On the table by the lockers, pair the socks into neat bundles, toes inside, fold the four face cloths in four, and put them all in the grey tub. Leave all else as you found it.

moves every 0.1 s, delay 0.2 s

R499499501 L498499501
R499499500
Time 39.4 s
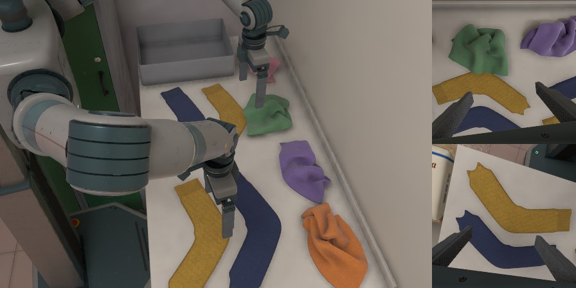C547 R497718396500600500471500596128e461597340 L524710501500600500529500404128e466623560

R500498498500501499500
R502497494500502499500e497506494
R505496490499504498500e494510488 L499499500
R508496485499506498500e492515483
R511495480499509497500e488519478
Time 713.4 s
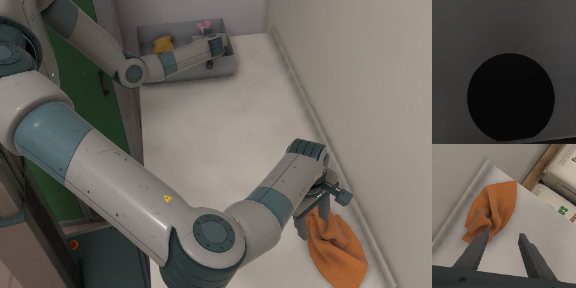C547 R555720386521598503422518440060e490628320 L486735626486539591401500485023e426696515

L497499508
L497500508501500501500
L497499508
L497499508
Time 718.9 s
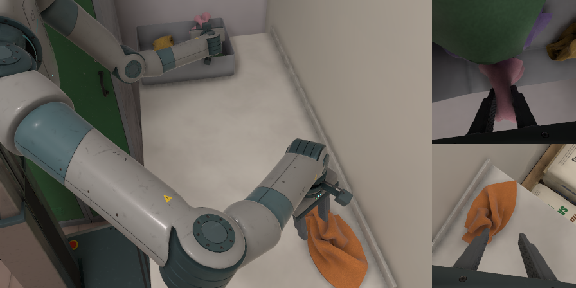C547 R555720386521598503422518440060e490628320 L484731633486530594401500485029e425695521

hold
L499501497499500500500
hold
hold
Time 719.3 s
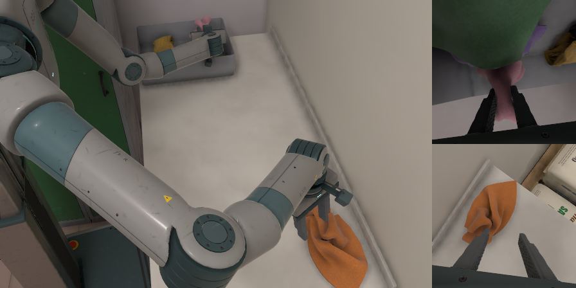C547 R555720386521598503422518440060e490628320 L485732629485534593401499485029e426695518

hold
L499499500500500500509
hold
hold
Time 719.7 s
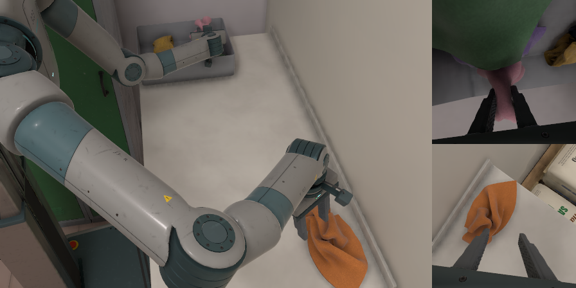C547 R555720386521598503422518440060e490628320 L485732629486534593401500485029e425696518

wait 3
L499501496499500499500
L500502492498500499500
L500503489497500499500
L501503488497500500500
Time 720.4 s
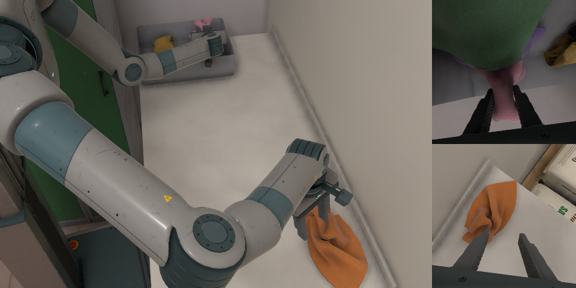C547 R555720386521598503422518440060e490628320 L485733628486535593401500485038e425696517

L501504488497500500500
L501505488497500499500
L500504492
hold
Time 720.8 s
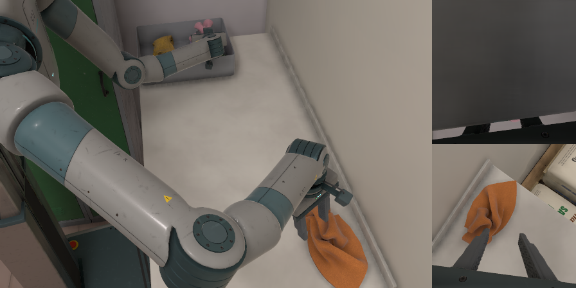C547 R555720386521598503422518440060e490628320 L485734624486538592401499485038e426696514

L499500499499500500500
hold
hold
hold
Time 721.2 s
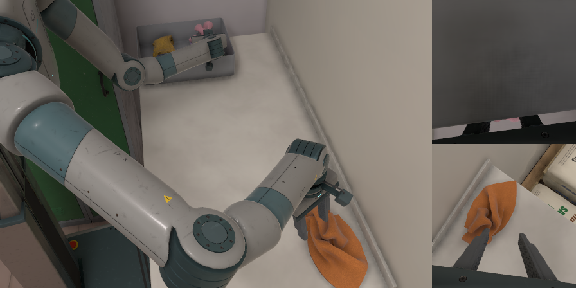C547 R555720386521598503422518440060e490628320 L485735623486539591401500485038e426696513

L500499497500500500515e505498497
L500499495499500500531e505498495
L500500493
L500500494499500499519
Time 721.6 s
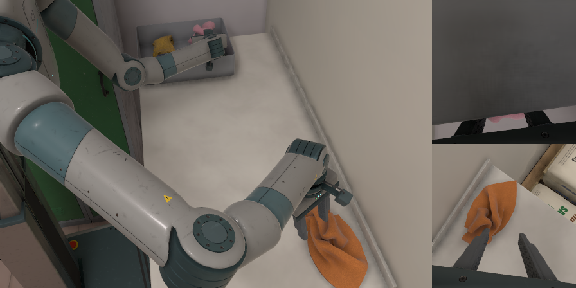C547 R555720386521598503422518440060e490628320 L486735622486539591401499485067e426696513

L499500494
L499498495500500500518
L499498496500500500500
L500497496499500500519
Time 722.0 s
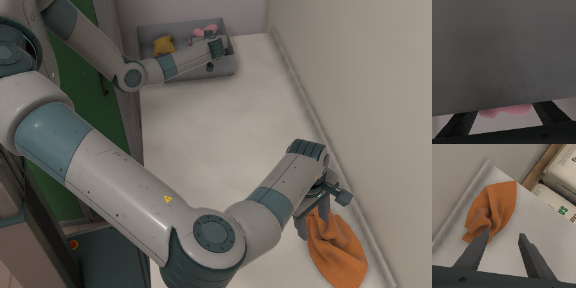C547 R555720386521598503422518440060e490628320 L486735620486540590401500485102e426696510

L500497497
L499496497
hold
hold
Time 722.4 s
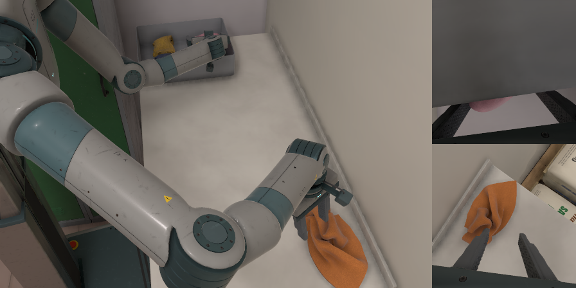C547 R555720386521598503422518440060e490628320 L486734619486541590401500485125e426697509

hold
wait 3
L499492502497500499500
L499485503492500498500
L498478505486500497500
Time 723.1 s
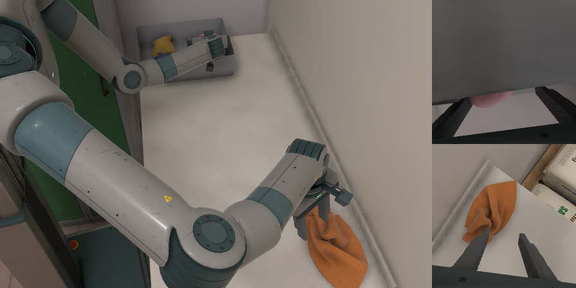C547 R555720386521598503422518440060e490628320 L486734618486541590401499485125e426697508

L498476506481500497500
L498477506479500496500
L498480505478500496500
L498485503479500496500
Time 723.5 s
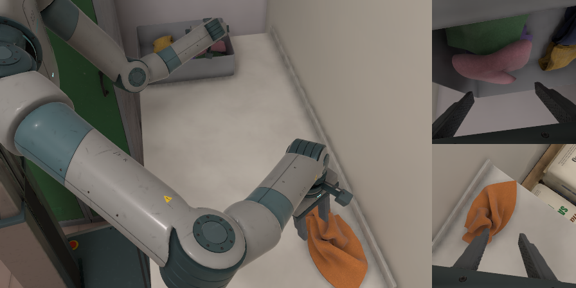C547 R555720386521598503422518440060e490628320 L486727620487555582401499485125e430695507

L499489502480500496500
L499493501484500497500
L499496501488500498500
L499498500
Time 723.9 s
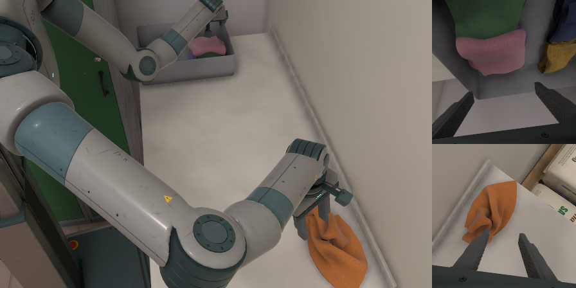C547 R555720386521598503422518440060e490628320 L486722621490575566401500485125e439687512

hold
hold
L498499501499500499500
hold
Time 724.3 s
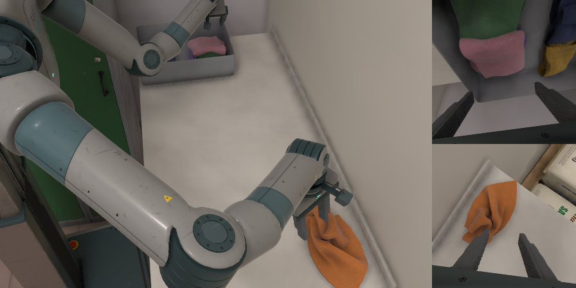C547 R555720386521598503422518440060e490628320 L486722621490579561401499485125e441686514

hold
L499499500500500500500
R502499504500501499493
R507499509501503498500
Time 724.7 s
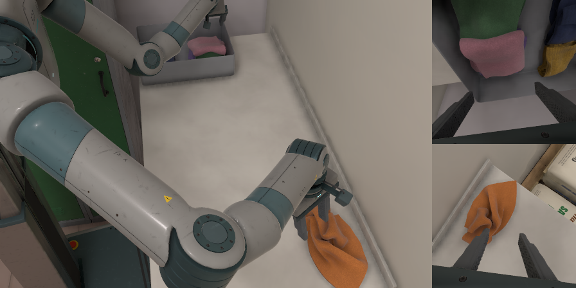C547 R555720386521598503422518440060e490628320 L486722621491579561401500485125e441686514

R515501517502506497487
R523504525503510496500 L499500501
R528508531504512495486
R530510533505514495500
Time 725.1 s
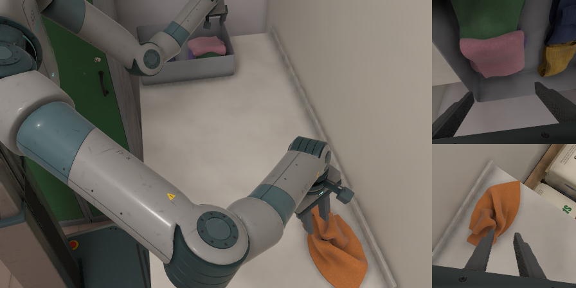C547 R558720389523597503420521444040e491629322 L486721620491579561401500485125e441686514

R530512533506515494489
R529515533506516494500
R527519532507516494494
R526522532508518494500
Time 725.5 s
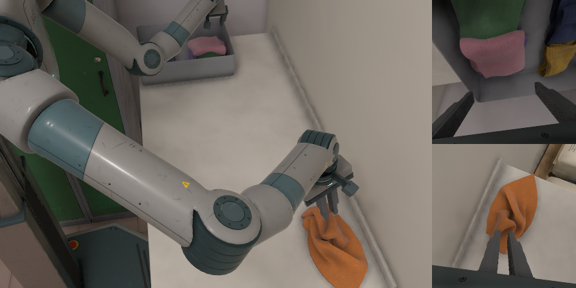C547 R569724399529596504413528458015e496634332 L486722621491579561401500485125e441686514

R524527530508517494492
R522531527507514495500e506523539
R519532522505510496500
R516532516
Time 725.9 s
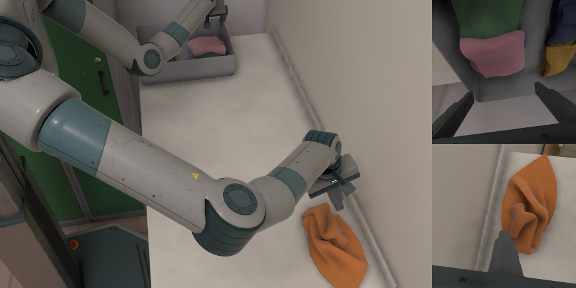C547 R578733409535593506409536478000e499641343 L486722621491579561401500485125e441686514

R511529510
R507524505
R504516502
R502508501
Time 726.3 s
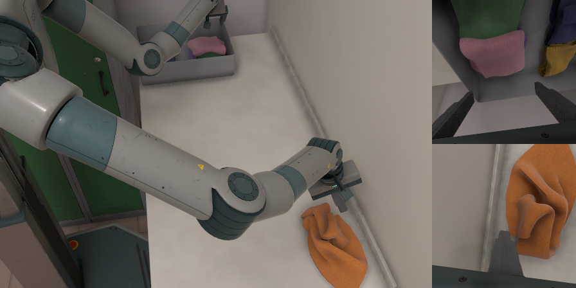C547 R584743414538592507409538486000e501648354 L486722621491579561401500485125e441686514

hold
hold
hold
R499504500
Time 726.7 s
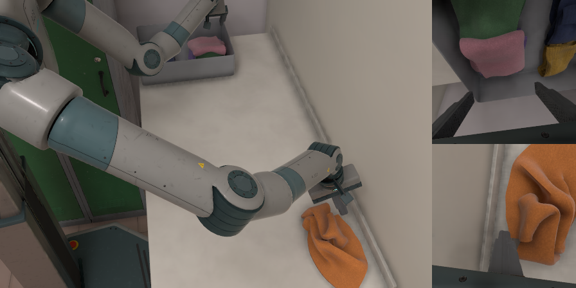C547 R585747414538592507409539486000e500650357 L486722621491579561401500485125e441686514

R499508500
R500514501
R500516501
R500515501
R500511500
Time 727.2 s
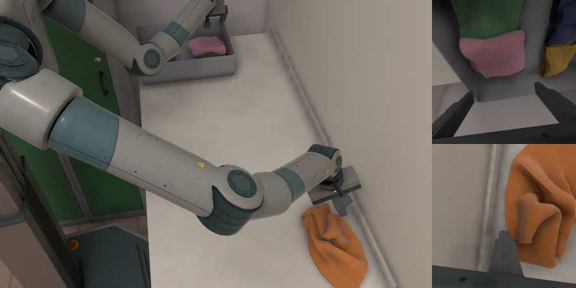C547 R585750415538592507409539486000e500653360 L486722621491579561401500485125e441686514

R500506500
hold
hold
R498499500
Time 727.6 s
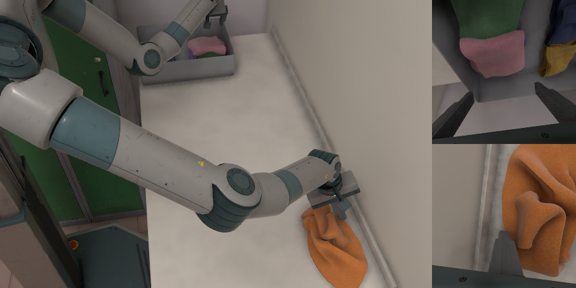C547 R586754415538592507409539486000e500654362 L486722621491579561401500485125e441686514

hold
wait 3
R498498499
hold
hold
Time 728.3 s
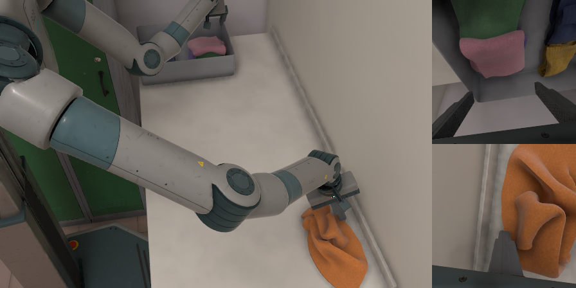C547 R586754415538592507409539486000e500654362 L486722621491579561401500485125e441686514

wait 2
R499500500
hold
R499501500
R500501500
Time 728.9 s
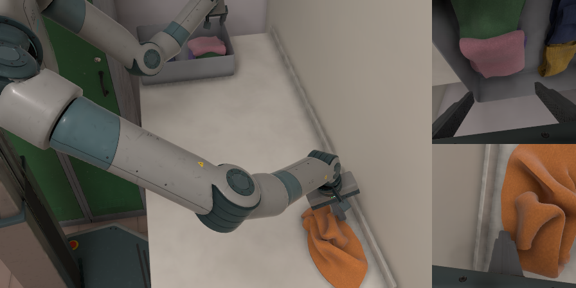C547 R586754414538592507409539486000e499654362 L486722621491579561401500485125e441686514

hold
R499500502
R497500506
R495500512
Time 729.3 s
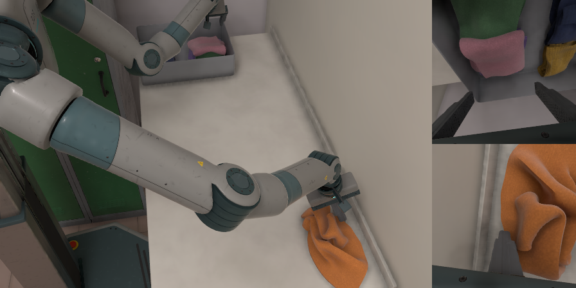C547 R586755414538592506409539486000e499655362 L486722621491579561401500485125e441686514

R492500521
R490501528
R488501534
R487501536
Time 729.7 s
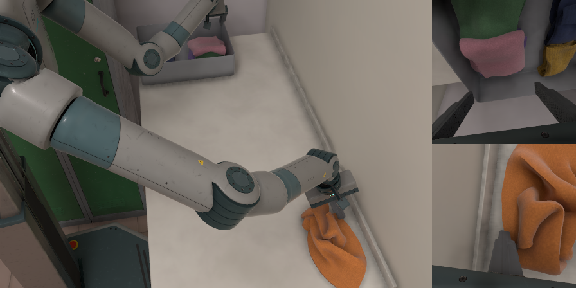C547 R585755417538592506409539486000e500655364 L486722621491579561401500485125e441686514

R485502537500500500500
R485502534
R487502525
hold
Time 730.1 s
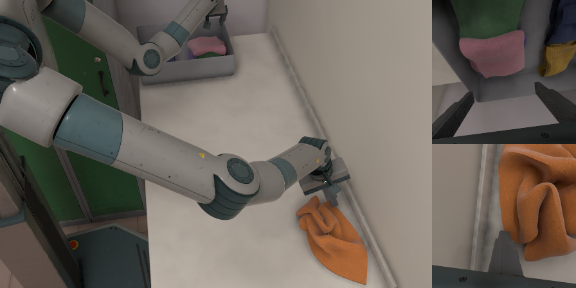C547 R582755428539592506409539486000e500657370 L486722621491579561401500485125e441686514

hold
hold
hold
R497502501
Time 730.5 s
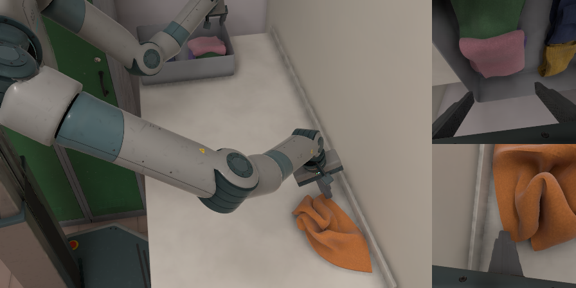C547 R580755435539592506409539486000e500657374 L486722621491579561401500485125e441686514

R493502504500498500500
R488502507500496500500
R481503510500492501500
R475504511500489501500
R471506511501486501500
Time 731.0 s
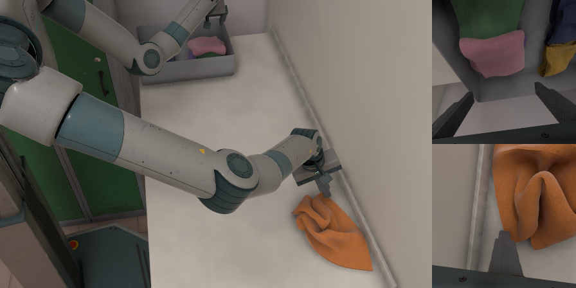C547 R579755436539592507410539484000e500658373 L486722621491579561401500485125e441686514

R469507510501485501500
R467509507500484501500
R466510505500484501500
R464511503500484502500
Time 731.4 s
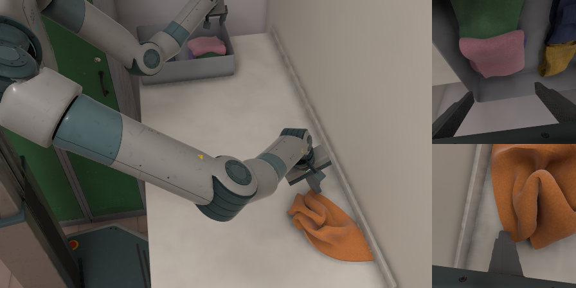C547 R571755439538592512413540472000e499658369 L486722621491579561401500485125e441686514

R463512502500484502500
R462513501500484502500
R462514500500485502500
R461514498500485503500
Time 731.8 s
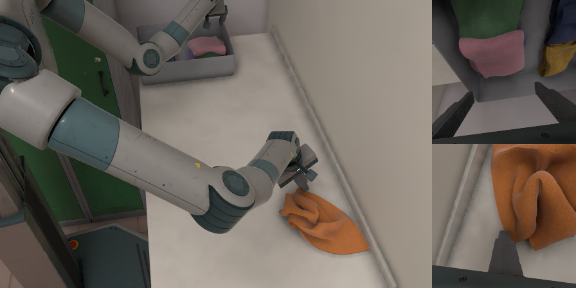C547 R562755442536591519420540457000e498658363 L486722621491579561401500485125e441685514

R459515497499486503500
R458516496499486503500
R458516496499487503500
R458516496499488503500
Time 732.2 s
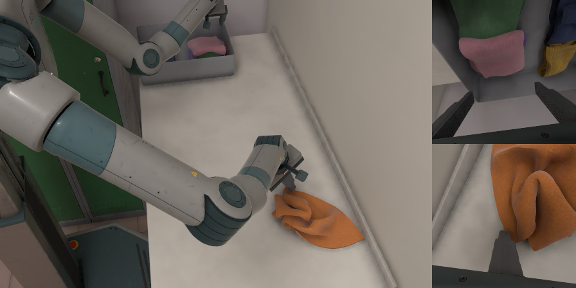C547 R552755443533591525428541444000e496658356 L486722621491579561401500485125e441685514

R458517496499489504500
R459517498499491504500
R461516499499494504500
R461516502498496503500
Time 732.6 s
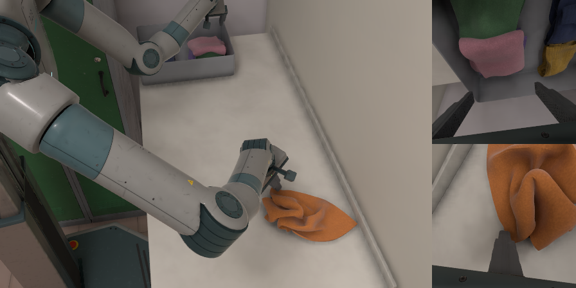C547 R541755443530591529437542435000e494658351 L486722621491579561401500485125e441685514

R461515505
R461514510
R461513513
R462512517
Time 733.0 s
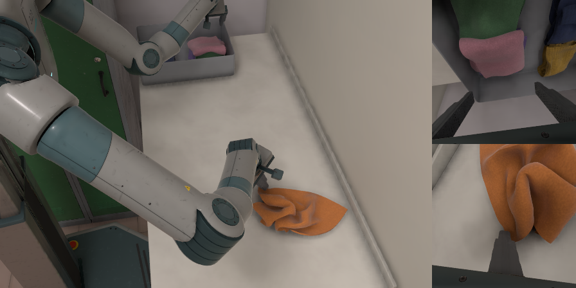C547 R531755444528591530441542431000e492660349 L486722621491579561401500485125e441685514

R464510520
R469509522
R474507524500500503500
R480505526500501503500
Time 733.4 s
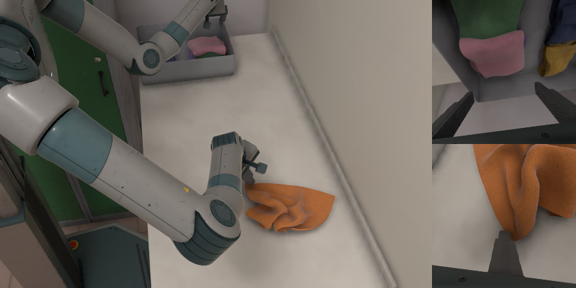C547 R521755449528591530441541431000e491663351 L486722621491579561401500485125e441685514

R484503527500502502500
R489501528500504502500
R492500529500505501500
R496498530500507501500
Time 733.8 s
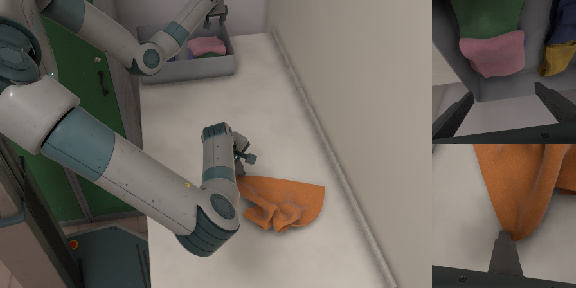C547 R515755458527592529439540431000e491666357 L486722621491579561401500485125e441686514

R499497531500508501500
R503496530500508500500
R505495528500508500500
R505495522500507500500
